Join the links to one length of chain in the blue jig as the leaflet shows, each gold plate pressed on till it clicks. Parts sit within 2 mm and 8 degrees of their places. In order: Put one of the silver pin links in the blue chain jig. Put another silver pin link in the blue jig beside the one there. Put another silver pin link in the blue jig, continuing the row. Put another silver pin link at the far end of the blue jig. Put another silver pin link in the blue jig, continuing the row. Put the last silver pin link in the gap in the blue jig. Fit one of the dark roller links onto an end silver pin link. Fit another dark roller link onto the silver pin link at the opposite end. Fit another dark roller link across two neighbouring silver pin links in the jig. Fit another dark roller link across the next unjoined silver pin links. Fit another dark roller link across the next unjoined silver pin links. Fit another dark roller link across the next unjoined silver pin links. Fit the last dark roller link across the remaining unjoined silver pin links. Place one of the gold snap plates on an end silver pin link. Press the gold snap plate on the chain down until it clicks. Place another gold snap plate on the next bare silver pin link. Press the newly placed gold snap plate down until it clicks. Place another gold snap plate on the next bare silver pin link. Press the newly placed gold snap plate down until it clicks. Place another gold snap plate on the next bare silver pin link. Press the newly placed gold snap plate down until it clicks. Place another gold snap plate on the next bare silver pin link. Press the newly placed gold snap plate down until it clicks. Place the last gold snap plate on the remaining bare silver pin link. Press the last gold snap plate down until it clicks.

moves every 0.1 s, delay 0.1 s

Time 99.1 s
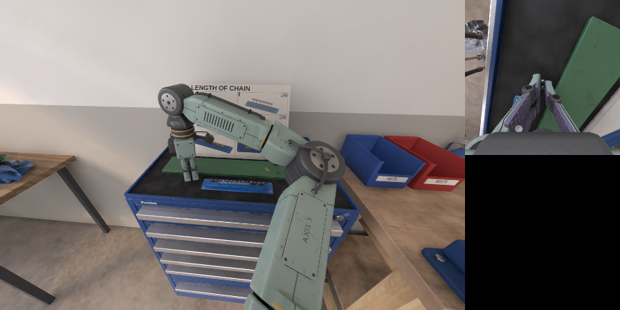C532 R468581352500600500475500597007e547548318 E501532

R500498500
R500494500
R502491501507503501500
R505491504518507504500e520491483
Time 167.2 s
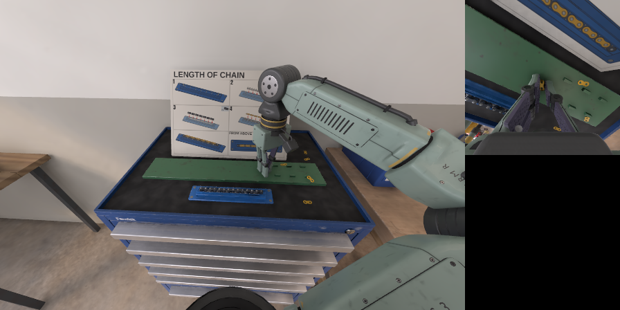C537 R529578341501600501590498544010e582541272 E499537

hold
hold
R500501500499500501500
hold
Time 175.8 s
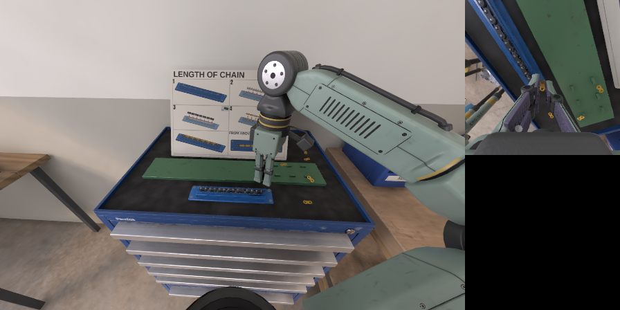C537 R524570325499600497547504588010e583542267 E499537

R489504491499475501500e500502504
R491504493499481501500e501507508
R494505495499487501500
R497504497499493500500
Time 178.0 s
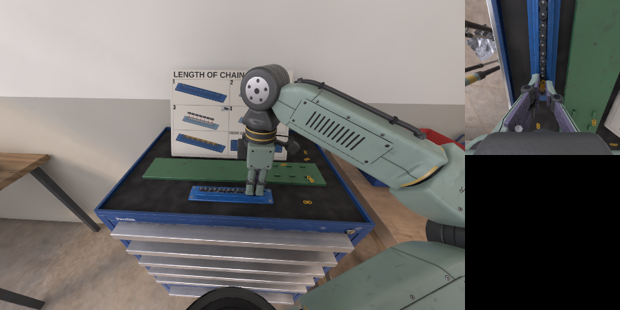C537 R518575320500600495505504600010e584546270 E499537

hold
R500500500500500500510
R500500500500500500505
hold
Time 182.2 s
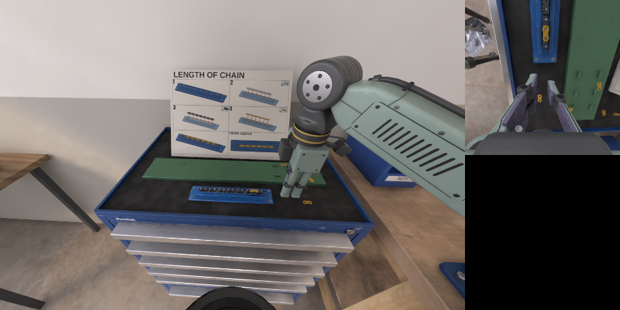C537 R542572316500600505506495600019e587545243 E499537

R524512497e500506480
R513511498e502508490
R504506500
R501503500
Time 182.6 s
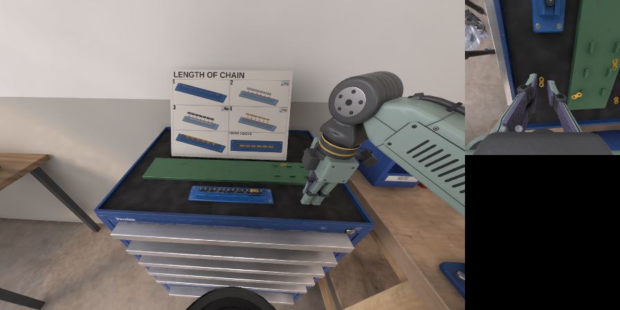C537 R553576315500600506507494600019e587547233 E499537

hold
R500501500
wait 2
R500500500500500500492
hold
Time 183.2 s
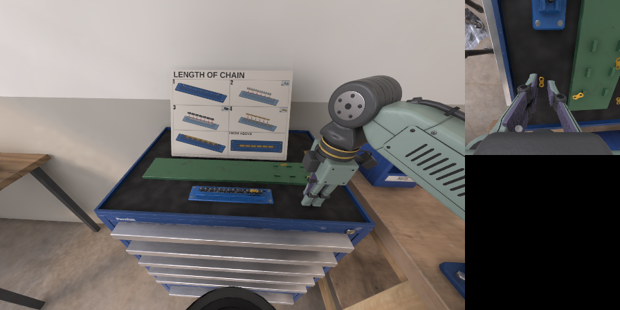C537 R553577315501600506507494600019e587547233 E499537

hold
hold
hold
R500502500
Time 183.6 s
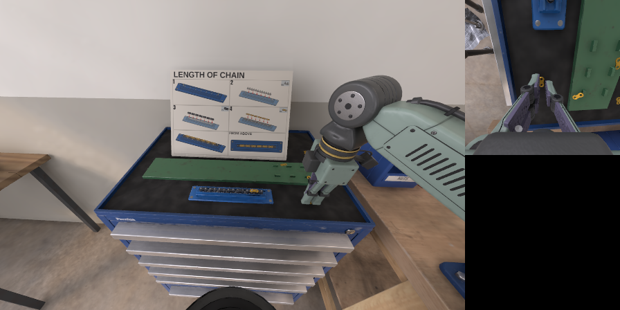C537 R553577315501600506507494600011e587548233 E499537

R500504500
R500505500
R500504500
R500503500
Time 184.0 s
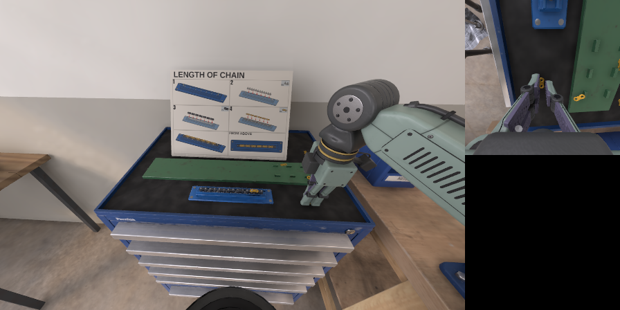C537 R553579315501600506507494600011e587548233 E499537

R500502500
R500501500
hold
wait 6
R500503500501500500500
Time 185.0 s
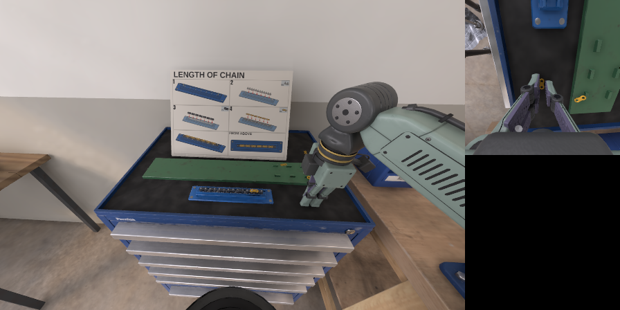C537 R553580315501600506507494600011e588549233 E499537

R500504500
R500503500
hold
R500503501499500500500
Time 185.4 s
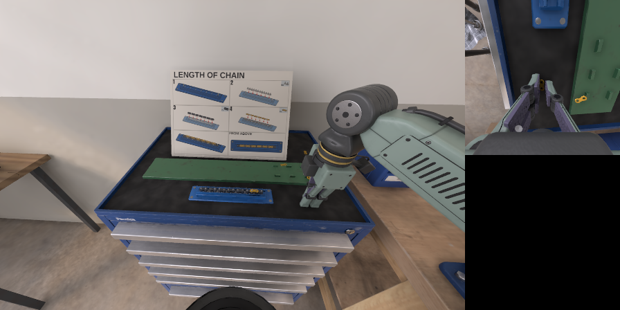C537 R553580315501600507507493599010e588550233 E499537

hold
R500503500498500500500
hold
R500503501498500500500
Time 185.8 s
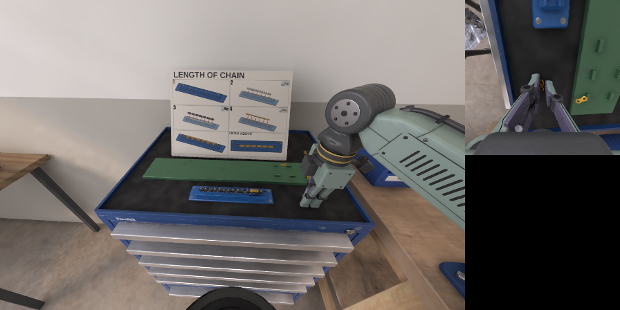C537 R553580314501600505507495600011e588549233 E499537

R500502501498500500500
hold
hold
hold
R500502501500500500490
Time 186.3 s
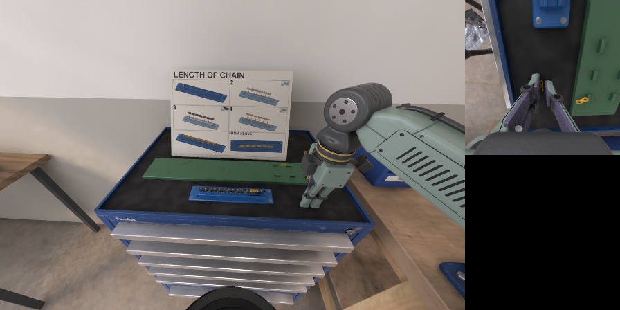C537 R553580314501600503507497600011e588548234 E499537

hold
hold
hold
hold
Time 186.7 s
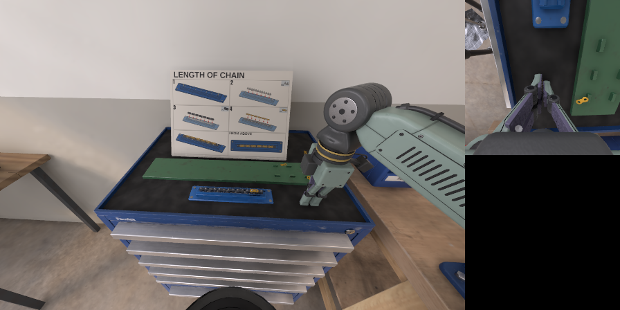C537 R553580315501600503507497600001e588548235 E499537

hold
hold
hold
hold
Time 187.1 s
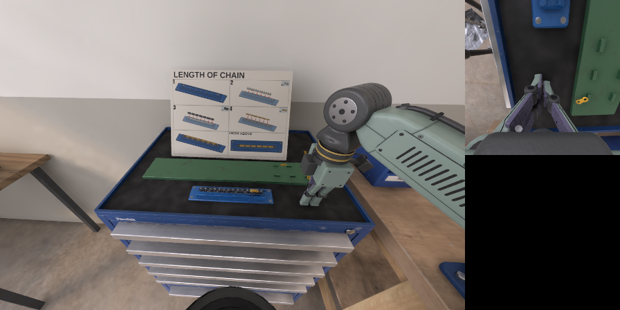C537 R553580315501600503507497600001e588548235 E499537

hold
R499495501501502500500e498495498
R498488503501506500500e496489500
R494484509502517500500e492479502
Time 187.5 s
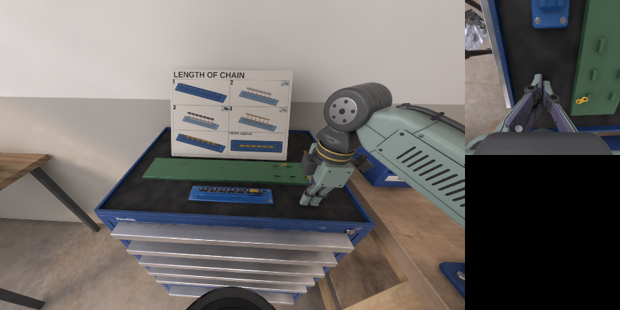C537 R553580315501600503508497600001e587548234 E499537

R491485515504527499500e493480509
R488489517505533498500e496487515
R489493517505534498500e501497522
R489495517504534497500e502500528
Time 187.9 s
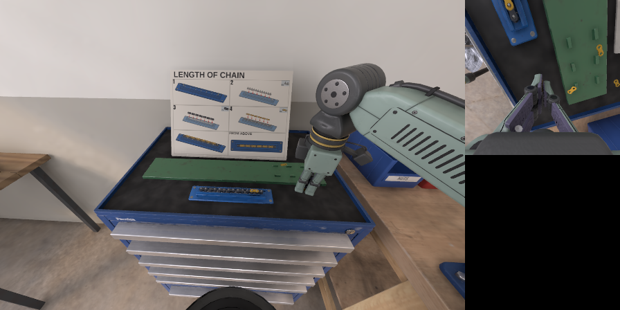C537 R550574320504600507542492591001e585540238 E499537

R489497518504534497500e501500530
R489499517504534496500e500501533
R488500517503535496500e498501537
R489501516503534496500e495499537
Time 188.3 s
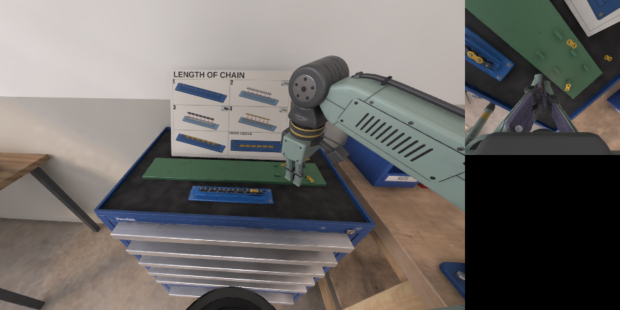C537 R545572327513599509580484558001e585540251 E499537

R489502516502533495500e492495535
R490503514502530495500e490493532
R492504511501524496500e492497526
R494504508501518498500e494498519
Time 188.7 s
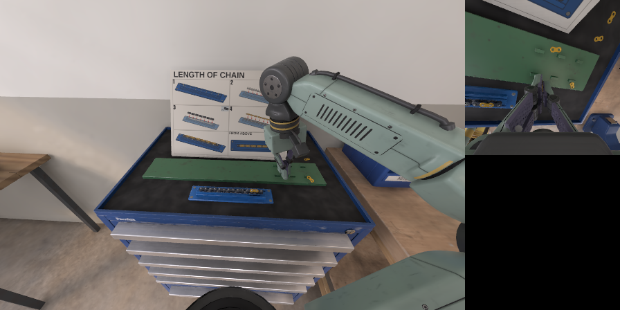C537 R540573334523597503596477515001e582539266 E499537

R496504506500512499500
R498503503500506499500
R499503501
hold
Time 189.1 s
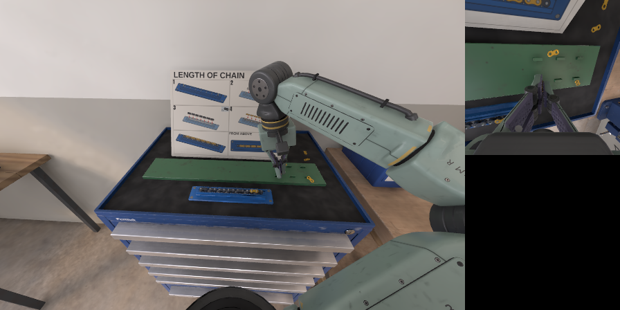C537 R538575337526597498596474496001e580538271 E499537

hold
hold
R500501500
R500503500499501500500
R500504500
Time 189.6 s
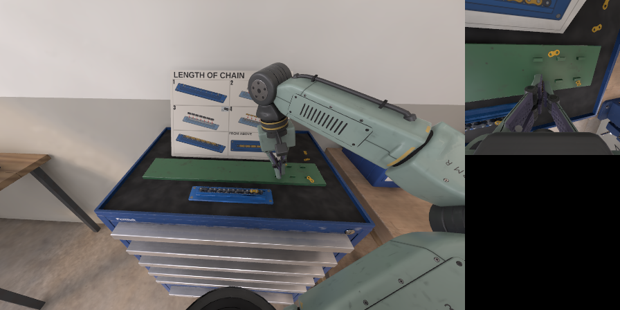C537 R538575337526597499596474496001e580538271 E499537

R500503500
R500502500
R500502500
R500502500
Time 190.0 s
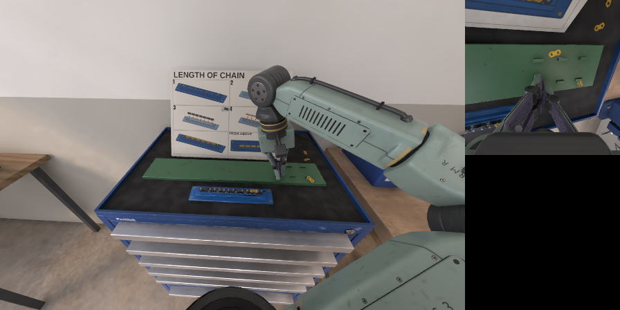C537 R538576337526597498596474495001e580538272 E499537

hold
hold
R500501500500500500514
hold
hold
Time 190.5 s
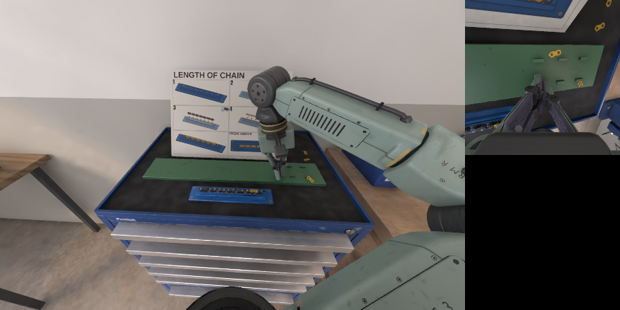C537 R538577337526596498596474495001e580538272 E499537

hold
hold
hold
R500501500500500504500
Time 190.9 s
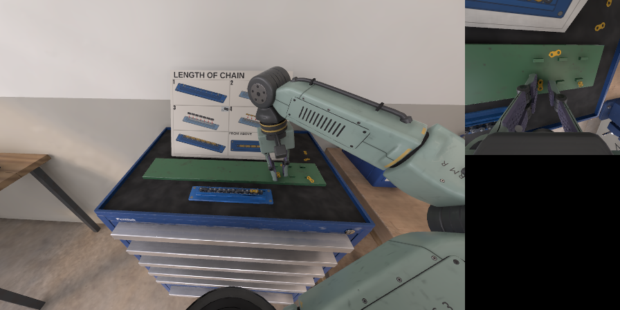C537 R538577337526596498596474495020e580538272 E499537

R501501500500500511500
R502501500501500516500e511517487
R501501500501500518500e510511481
R501500500501500514500e506505483
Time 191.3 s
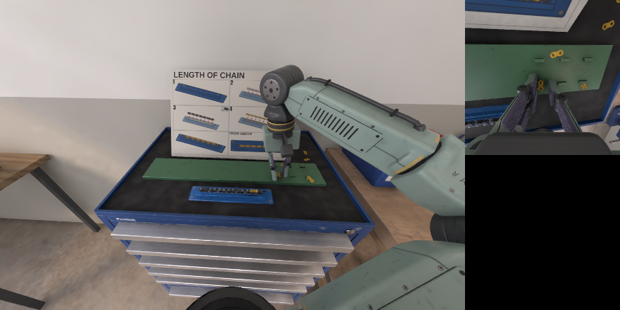C537 R539577337513599498599487495020e583543269 E499537

hold
R500500500500500502500
hold
hold
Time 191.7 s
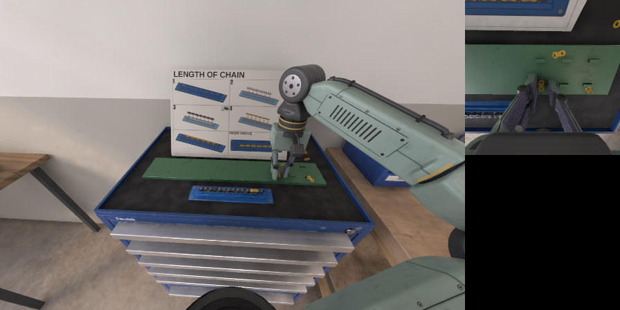C537 R539577337500600499600500495020e585544265 E499537

R500500500500500500480
hold
hold
hold
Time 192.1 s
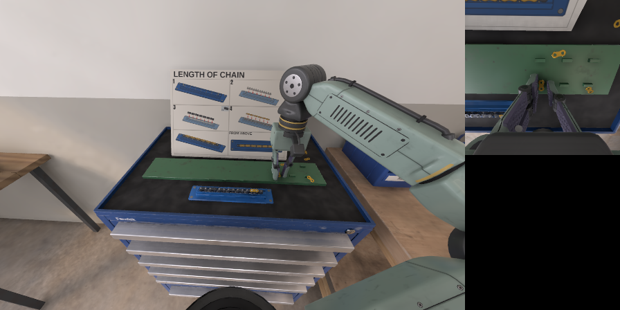C537 R539577337500600499600500495013e585544265 E499537

hold
hold
hold
hold
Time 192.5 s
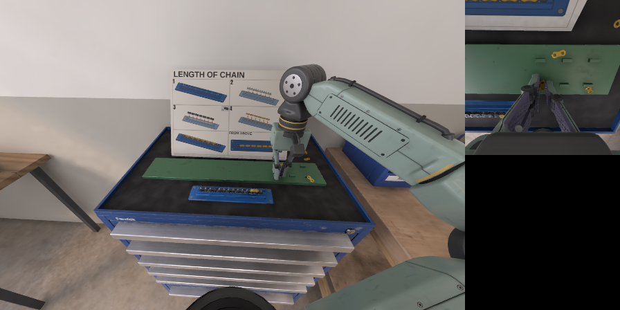C537 R539577337500600499600500495010e585544265 E499537

R500498500
R500495500
R496490498500493500500
R489487494500482500500
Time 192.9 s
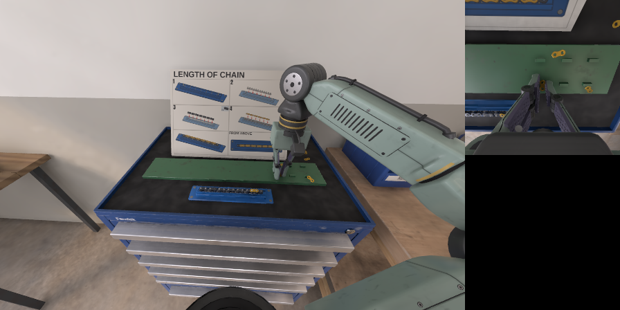C537 R539576337500600499600500495010e585544265 E499537

R484487490499474500500e498499507
R482491489499471501500e496490501
R482495489499470501500e497493502
R481498489499470501500e499501506
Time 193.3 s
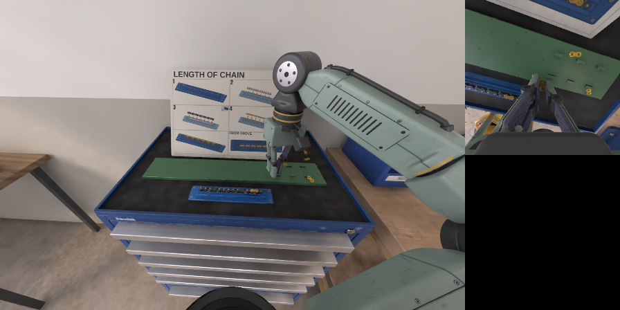C537 R533571333500600498596501529010e584542267 E499537

R481499490499470501500e497496504
R481499489498469501500e497496505
R482499488498470501500e498503511
R482501489499470501500e498507514
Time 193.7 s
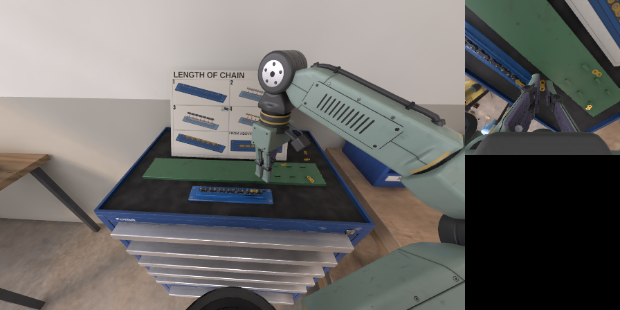C537 R525570328500600497573502568010e583541269 E499537

R482501490499470500500e496497507
R481502489499470500500e496496508
R482503489499472500500e497503513
R486504492499476500500e498505513
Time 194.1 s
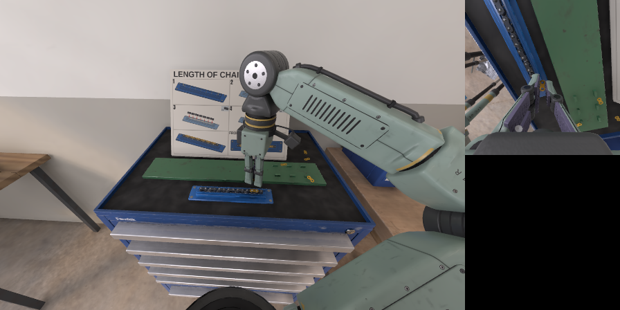C537 R517570324502600495536504593010e581541273 E499537

R489505494498481500500e498499505
R492505495499487500500e498494499
R495504497500492500500e499496497
R498502499e500499499
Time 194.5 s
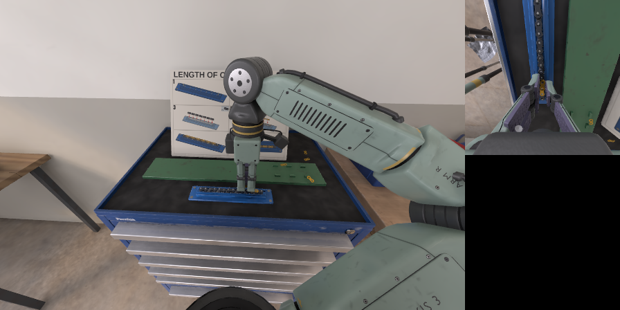C537 R512573321503600495508505600010e580541276 E499537

R500502500e500500499
R500501500
hold
hold
